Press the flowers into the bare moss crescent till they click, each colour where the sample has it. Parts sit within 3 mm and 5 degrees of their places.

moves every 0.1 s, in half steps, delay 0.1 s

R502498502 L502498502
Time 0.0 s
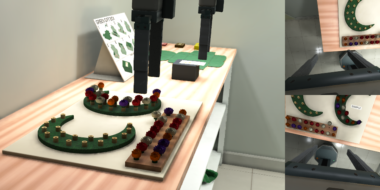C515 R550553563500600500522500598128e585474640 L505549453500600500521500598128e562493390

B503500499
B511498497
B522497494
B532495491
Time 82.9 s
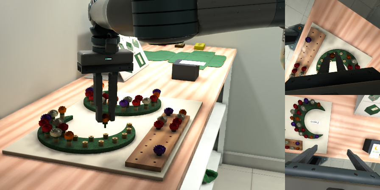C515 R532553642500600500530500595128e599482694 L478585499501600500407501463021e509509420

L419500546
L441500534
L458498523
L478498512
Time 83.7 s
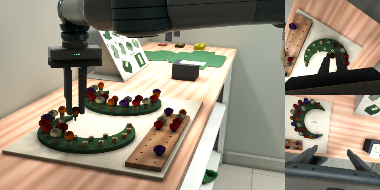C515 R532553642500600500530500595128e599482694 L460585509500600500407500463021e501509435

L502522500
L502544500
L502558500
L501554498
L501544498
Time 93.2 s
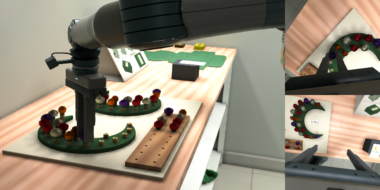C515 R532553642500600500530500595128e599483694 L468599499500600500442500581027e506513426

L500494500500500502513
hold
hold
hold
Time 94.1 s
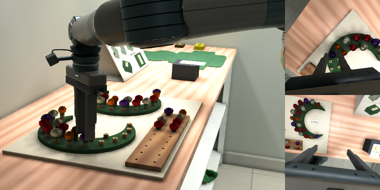C515 R532553642500600500530500595128e599483694 L468596499500600500441500581040e507511425

L572468562500504498500
L583482576500504500500
L591494582500504500500e472498553
L594498583500506500500
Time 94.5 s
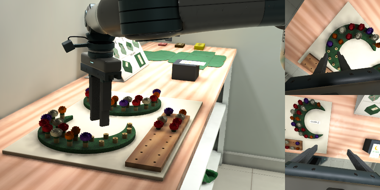C515 R532553642500600500530500595128e599483694 L478590509500600500443500582040e504510429

L594498583
L593498581501506498500
L594498583
L593500581500504498500
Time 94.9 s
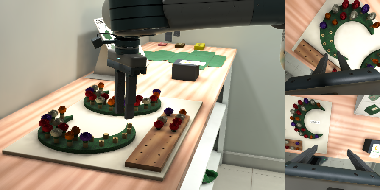C515 R532553642500600500530500595128e599483694 L494590523499600500446500584040e499510440

L594500583500504500500
L591500582500506500500
L583504574e480514592
L571512560502506500500e488516582
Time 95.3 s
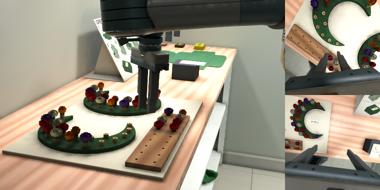C515 R532553642500600500530500595128e599483694 L509590538499600500448500585040e494512455

L552522540e494520557
L533528525e497520538
Le500518516
L505510503
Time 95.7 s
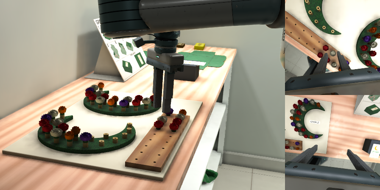C515 R532553642500600500530500595128e599482694 L519593546499600500450500587040e493515467

hold
hold
L501498498
L501500498
L501516498
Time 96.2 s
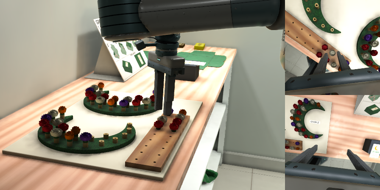C515 R532553642500600500530500595128e599482694 L520595547500600500450500587040e493516468

L501534498
L501542496
L501536498500502500500
L501522498
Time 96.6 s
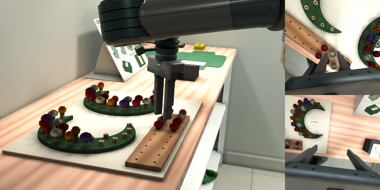C515 R532553642500600500530500595128e599483694 L520599547500600500450500587040e493520468

hold
hold
L501498498500500500460
hold
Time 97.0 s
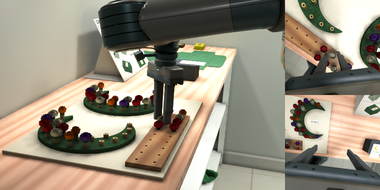C515 R532553642500600500530500595128e599482694 L520602547500600500451500587040e493522468

hold
hold
L501496498
L501482498
L501464498
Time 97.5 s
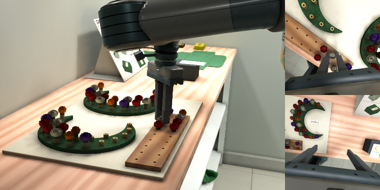C515 R532553642500600500530500595128e599482694 L520602547500600500451500587027e493521468

L501446498
L499436496
L481432484500496500500
L460436467500494500500e502448458
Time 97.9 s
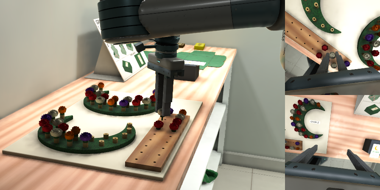C515 R532553642500600500530500595128e599482694 L520595547500600500451500587027e493517467

L434452445500492500500
L414470431500492500500
L403486422500490500500
L399494419500490500500
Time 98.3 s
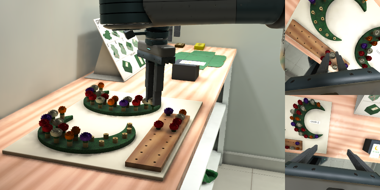C515 R532553642500600499530500595128e599483694 L510586540500600500447500585027e494509457

L398498417500490500500
L399498419498492500500
L399500419499492502500
L401500422499492502500e521492451
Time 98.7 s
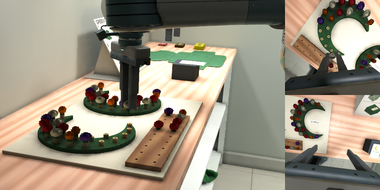C515 R532553642500600500530500595128e599483694 L492585526501600500443500582027e498508441

L409498428500492502500
L422498439500492502500
L442498453500492502500
L461498469499494502500
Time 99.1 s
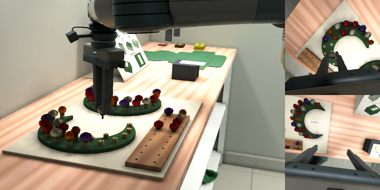C515 R532553642500600500530500595128e599482694 L476585514501600500439500579027e502507433

L479498481
L492498492500498500500
L501498498500498500500
hold
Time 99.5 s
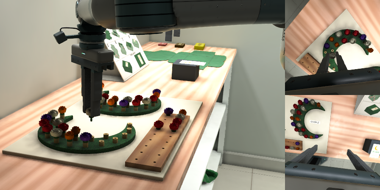C515 R532553642500600500530500595128e599482694 L470585509500600500437500577027e503507431

hold
L502522500
L502546500
L504558499
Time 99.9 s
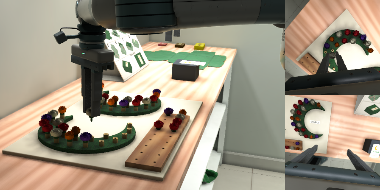C515 R532553642500600500530500595128e599482694 L471586509500600500436500577027e503508431

L502554500
L502542500
L502536500
L502532500
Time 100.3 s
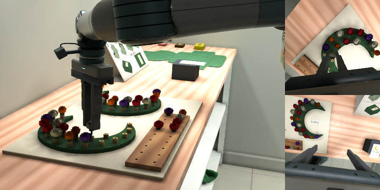C515 R532553642500600500530500595128e599482694 L471596509500600500436500577027e503513432

L502530500
L502522500
hold
L501508498
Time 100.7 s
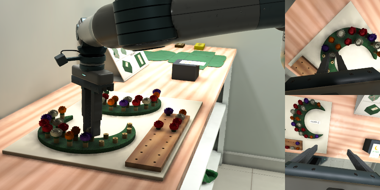C515 R533552642500600500530500595128e599482694 L471599510500600500436500577027e503514433

L501496498
L501494498
hold
hold
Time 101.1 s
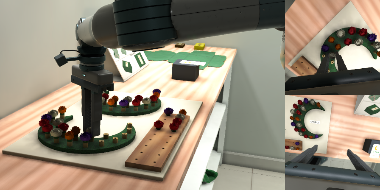C515 R532553642500600500530500595128e599483694 L471599510500600500436500577027e503515432

hold
hold
L502494500500500500513
hold
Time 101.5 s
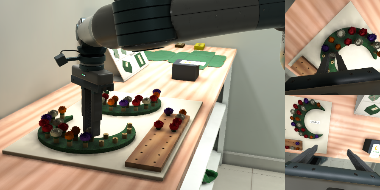C515 R532553642500600500530500595128e599482694 L471599509500600500436500577027e503514432

hold
hold
L502496500
L504480501e498486500
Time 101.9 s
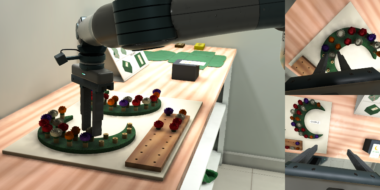C515 R532553642500600500530500595128e599482694 L471598509500600500436500577040e503514432

L511462503500502500500e495476505
L536452518500514500500
L562454534500528500500
L590470551500540500500
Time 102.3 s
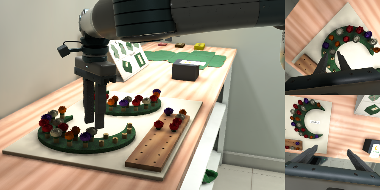C515 R532553642500600500530500595128e599483694 L474593511500600500439500579040e503511432

L604484560500544500500
L614494566500546500500
L616498567500546498500
L618498567500546498500
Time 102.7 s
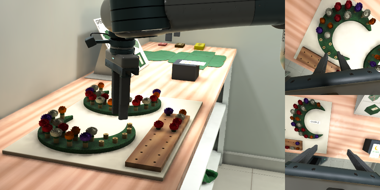C515 R532553642500600500530500595128e599482694 L491590522499600500462500593040e501510437

L615500563500546498500e474504575
L604506558500546500500
L589512549502546500500
L565522535501540498500
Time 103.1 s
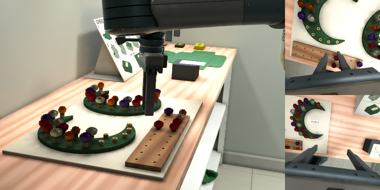C515 R532553642500600500530500595128e599483694 L510591533499600499489500599040e496511449

L540526521501532498500
L518522508500520498500
hold
hold
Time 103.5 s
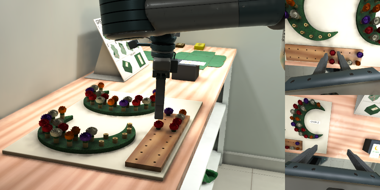C515 R532553642500600500530500595128e599483694 L517595537500600500507500600040e495514456

hold
L502516500
L502534500
L501542498
L501536498
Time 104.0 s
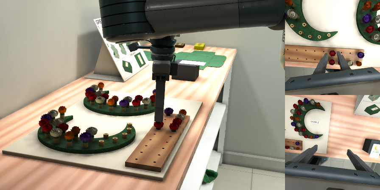C515 R532553642500600500530500595128e599483694 L517597537500600500508500600040e495516456

L501522498
hold
hold
L501498498500500502460
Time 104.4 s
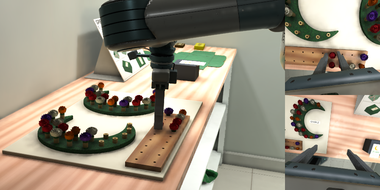C515 R532553642500600500530500595128e599483694 L517602537500600500508500600040e495519456

hold
hold
hold
L504496499
L504482499
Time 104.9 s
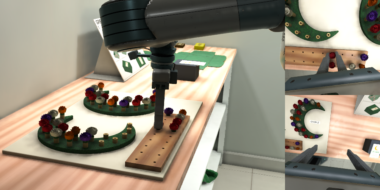C515 R532553642500600500530500595128e599483694 L517602537500600500508500600025e495519456

L502466500
L501446498
L497436495
L483432482500502498500
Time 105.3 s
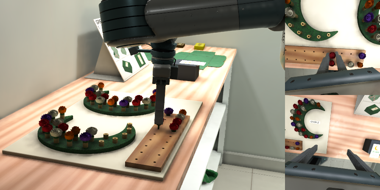C515 R532553642500600500530500595128e599483694 L517598537499600500508500600025e495516456

L461436462500506498500e509448454
L437452440500508498500
L418470424500508500500
L407486412500508500500
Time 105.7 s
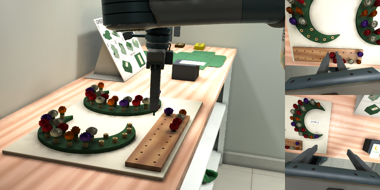C515 R532553642500600500530500595128e599483694 L511587532500600500510500599025e496508449

L402494409500508502500
L402498409500508502500
L405500411500508502500
L416500421499508502500e528494447
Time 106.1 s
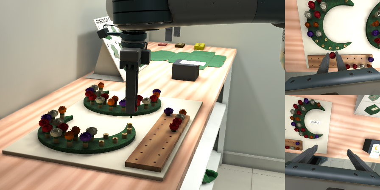C515 R532553642500600500530500595128e599483694 L494585517501600500515500599025e502506433

L427498432499508502500e521490462
L445498448499508502500
L462498464
L480498480500504500500
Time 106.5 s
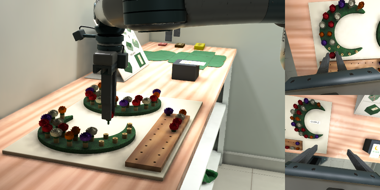C515 R532553642500600500530500595128e599483694 L481585504500600500520500598025e507505424

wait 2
L502498500
hold
L502502500
L502522500
